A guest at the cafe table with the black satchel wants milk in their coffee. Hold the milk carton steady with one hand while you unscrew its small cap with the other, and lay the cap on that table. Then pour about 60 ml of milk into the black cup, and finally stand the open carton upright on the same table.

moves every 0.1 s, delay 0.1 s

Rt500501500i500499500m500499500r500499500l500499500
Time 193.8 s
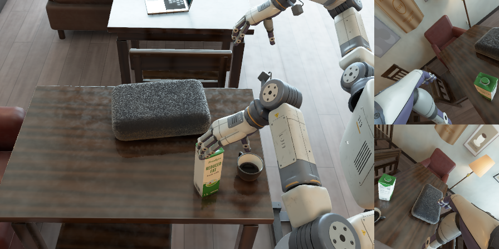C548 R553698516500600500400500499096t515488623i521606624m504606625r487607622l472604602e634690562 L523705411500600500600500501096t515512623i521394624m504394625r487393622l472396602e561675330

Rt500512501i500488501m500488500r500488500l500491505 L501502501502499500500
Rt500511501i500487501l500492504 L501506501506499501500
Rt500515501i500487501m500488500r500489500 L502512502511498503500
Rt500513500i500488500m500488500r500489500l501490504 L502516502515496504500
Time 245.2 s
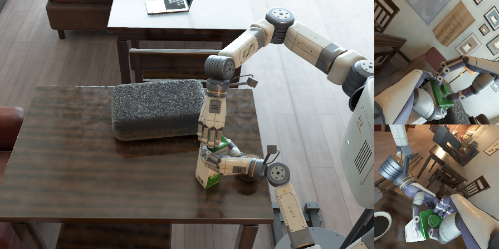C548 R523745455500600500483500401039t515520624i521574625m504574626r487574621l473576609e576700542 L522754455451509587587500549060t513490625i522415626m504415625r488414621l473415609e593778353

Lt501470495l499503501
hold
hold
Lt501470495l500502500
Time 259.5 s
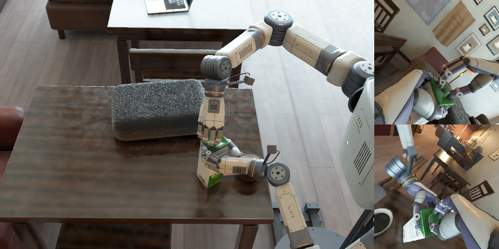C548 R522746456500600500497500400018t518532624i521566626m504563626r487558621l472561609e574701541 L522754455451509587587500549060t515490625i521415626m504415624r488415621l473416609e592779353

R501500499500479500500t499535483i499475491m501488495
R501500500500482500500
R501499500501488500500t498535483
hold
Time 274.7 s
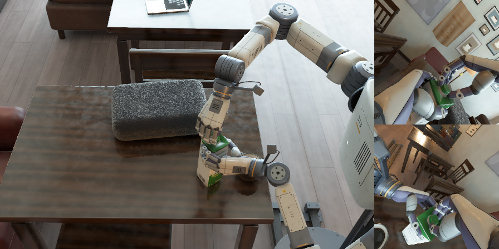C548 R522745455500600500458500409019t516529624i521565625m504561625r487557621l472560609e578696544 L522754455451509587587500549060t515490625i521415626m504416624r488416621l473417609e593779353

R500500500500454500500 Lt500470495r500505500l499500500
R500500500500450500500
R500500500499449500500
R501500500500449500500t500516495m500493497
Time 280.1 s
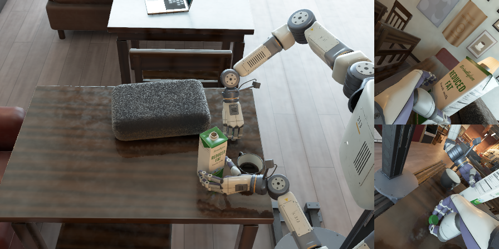C548 R548801509500600500515500401019t516528624i521564625m504560625r487557621l472560609e604711558 L524782453441517579580500560094t515508624i521399625m504399625r487399621l472399604e604785356

R500504500t500513497i500492498m500495498
R500500500t500504499i500497499m500498499
Rt500499500i500501500m500501500r500501500l500501500
Rt500497500i500503500m500504500r500504500l500504500
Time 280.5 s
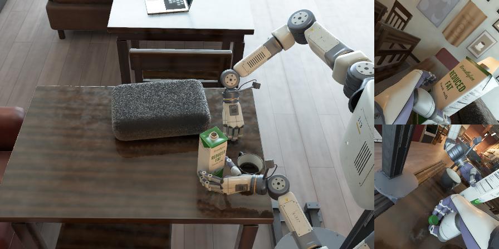C548 R548802509500600500515500401020t515527624i521564625m504560625r487557621l472560609e603711558 L524782453441517579580500560094t515508624i521399625m504399625r487399621l472399604e604785356

Rt500495500i500505500m500505500r500506500l500506500
Rt500492500i500510500m500513500r500515500l500512500
Rm500510500r500511500l500511500
Rr500510500l500510500
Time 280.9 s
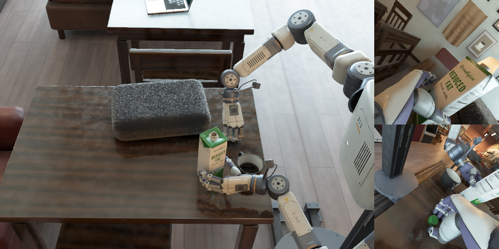C548 R548802509500600500515500401034t515521624i521571625m504569625r487567621l472569609e604711558 L524782453441517579580500560094t515508624i521399625m504399625r487399621l472399604e604785356

R500496500t499500500
R500489500t500502500
R500478500i500498500
R500468500
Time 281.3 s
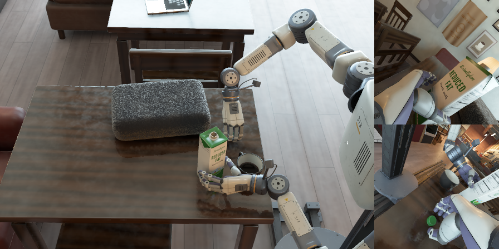C548 R547799509500600500515500401039t515520624i521575625m504573625r487574621l472576609e604710558 L524782453441517579580500560094t515508624i521399625m504399625r487399621l472399604e604785356

R500460500
R500456500
R500463500
R500473500
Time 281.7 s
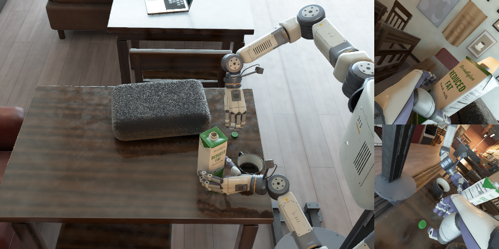C548 R548781509500600500515500401037t515521624i521573625m504573625r487574621l472576609e611707560 L524782453441517579580500560094t515508624i521399625m504399625r487399621l472399604e604785356

R500485500
hold
hold
hold
L498500503500502500500t500498500i500502500m500501500r500504500l500503502
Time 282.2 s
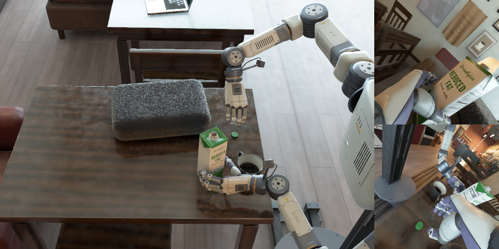C548 R548776509500600500515500401037t515521624i521573625m504573625r487574621l472576609e612706561 L524782453441517579580500560094t515508624i521399625m504399625r487399621l472399604e604785356

L497500506500503500500t500492502i500505501m500503501
L494500510500505500500t500496500i500503500m500504500
L493499513500507500500t500492501i500504501m500503500
L494499511500506500500t500501499i500500499
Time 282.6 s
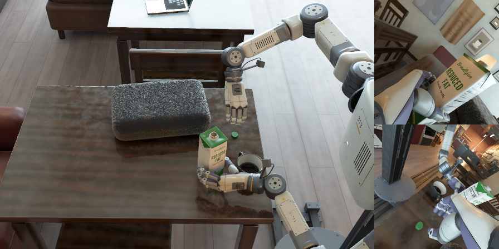C548 R548776509500600500515500401037t515521624i521573625m504573625r487574621l472576609e612706561 L522781457446517582584500555084t515502625i521403626m504402625r487402621l472402606e602784357

L497500506t500495500i500504500m500503500
L499500503500501500500t500504499i500499499m500501500
Li500498500
Lt500504499m500499500
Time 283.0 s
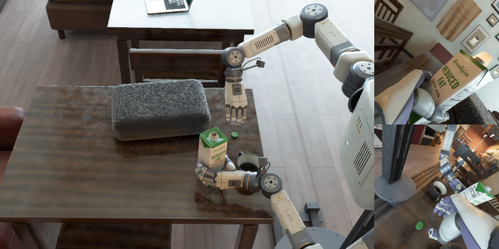C548 R548776509500600500515500401037t515521624i521573625m504573625r487574621l472576609e612706561 L521781459449517585586500551081t515500625i521405625m504404625r487402621l472402606e599783358

Lt500496500i500506500m500505500r500506500l500502501
Lt500495500i500506500
Lt500495500i500505500m500505500r500506500l500502501
Lt500496500i500506500m500505500r500506500l500503501
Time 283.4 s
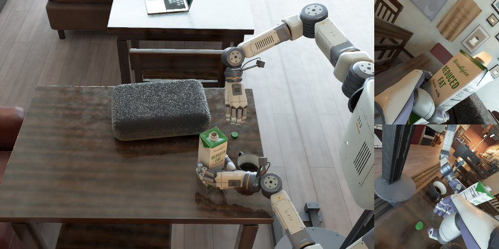C548 R548776509500600500515500401037t515521624i521573625m504573625r487574621l472576609e612706561 L521781459449517585586500551075t515499624i521409625m504408625r487408621l472403606e599783358

Lt500496500m500505500r500506500l500504502
Lt500495500i500505500m500505500r500506500
Li500505500m500505500r500505500l500508502
Lt500501500i500501500m500505500r500505500l500508501
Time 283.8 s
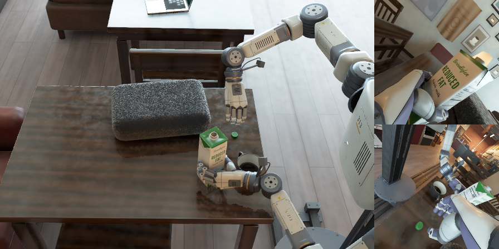C548 R548776509500600500515500401037t515521624i521573625m504573625r487574621l472576609e612706561 L521781459449517585586500551067t515495624i521414625m504413625r487414621l472408608e599783358

Lt500496500i500502500m500501500r500501500l500508501
L500500500t500485500i500506500m500502500r500501500
Lt501475498i499511499m500504499r500502500
Lt501473497i499512499m500505499r500503500
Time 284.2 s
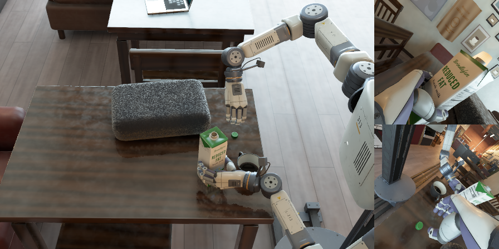C548 R548776509500600500515500401037t515521624i521573625m504573625r487574621l472576609e612706561 L521781459449517585586500551064t515494624i521415625m504415625r487415621l473416609e599783358

Lt501473497i499514499m500507499
Lm500508499r500504500l500502500
Li500515499
hold
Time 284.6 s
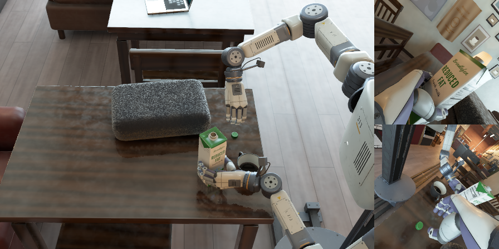C548 R548776509500600500515500401037t515521624i521573625m504573625r487574621l472576609e612706561 L521781459449517585586500551061t516492624i521416625m504416625r487416621l472417609e599783358

Li500514499l500502500
L500499500
L500495500
L500490500
